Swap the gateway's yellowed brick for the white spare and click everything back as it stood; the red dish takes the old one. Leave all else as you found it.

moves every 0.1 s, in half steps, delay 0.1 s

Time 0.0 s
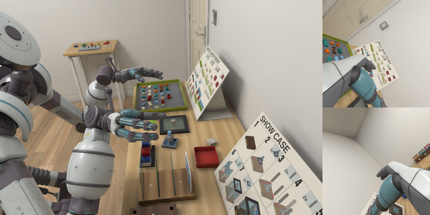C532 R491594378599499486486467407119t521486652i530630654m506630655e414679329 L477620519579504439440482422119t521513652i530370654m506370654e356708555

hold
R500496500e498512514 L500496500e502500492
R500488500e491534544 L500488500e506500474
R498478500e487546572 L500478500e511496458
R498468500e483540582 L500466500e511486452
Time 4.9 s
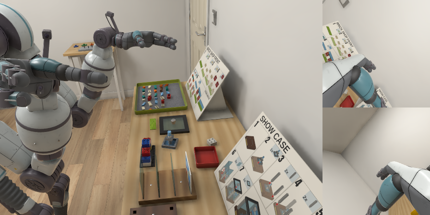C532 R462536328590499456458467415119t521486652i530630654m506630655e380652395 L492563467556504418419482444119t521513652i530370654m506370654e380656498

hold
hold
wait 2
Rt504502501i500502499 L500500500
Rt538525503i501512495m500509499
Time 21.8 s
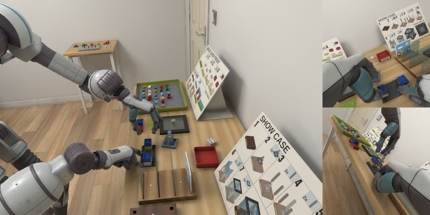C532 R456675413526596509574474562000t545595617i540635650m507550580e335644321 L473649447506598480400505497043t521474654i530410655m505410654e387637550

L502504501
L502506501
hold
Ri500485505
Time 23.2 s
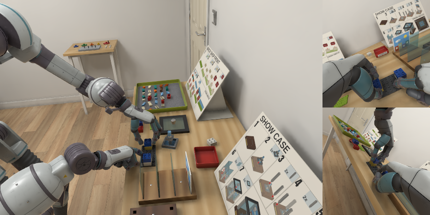C532 R456675413526596509574474562000t545595617i540636649m507550580e335644321 L473662445506598480400505497034t521469654i530416655m505414654e382641548

L502504499t500499499i500503499m501500500
Lt501486496i500511497m501504498
Ri501485505 Lt503472490i500519493m501509496
Lt504463486i500526491m500513495
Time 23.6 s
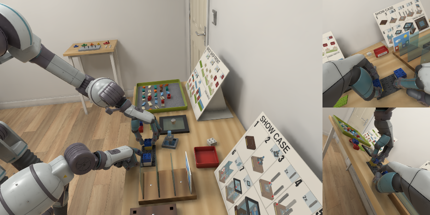C532 R456675413526596509574474562000t545595617i540636649m507550580e335644321 L473662445506598480400505497027t521465653i530419655m506418654e382641548

hold
Lt504464486i499526491
Ri500485505 L502502499499502502500
L504502499499502511500
L506500500499502519500e529488493
L508500500501500525500
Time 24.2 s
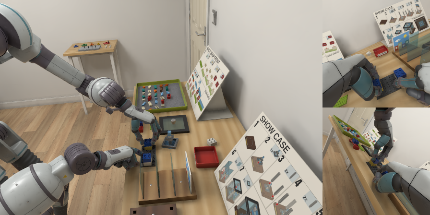C532 R456675413526596509574474562000t545595617i540636649m507550580e335644321 L473662445504598479400503497025t521464653i530419655m506418654e382641548

L510500499502500527500t504466487i499525491
L511498501501500525500
L509498502501500523500t504467488i500524492m501511496
L509492502500500515500
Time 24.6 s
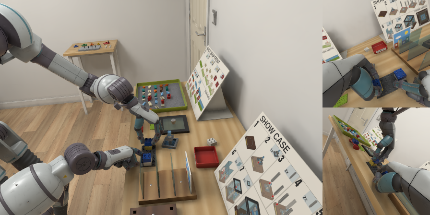C532 R456675413526596509574474562000t545595617i540636649m507550580e335644321 L474661445486597479401486497025t521464653i529419655m505418654e390638544

L506486500
L502478499500500492500t504468489i499523492
L496478501499500484500
L496490501500500485500t504469489
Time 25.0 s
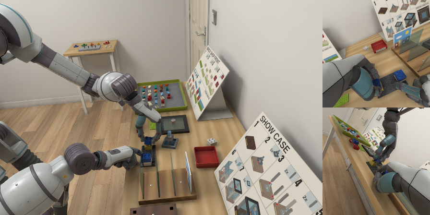C532 R456675413526596509574474562000t545595617i540636649m507550580e335644321 L474658445486597479401485497025t521465653i531419655m506418654e391638545

L500498500i499522492
hold
hold
L500482513501500498500t505468488
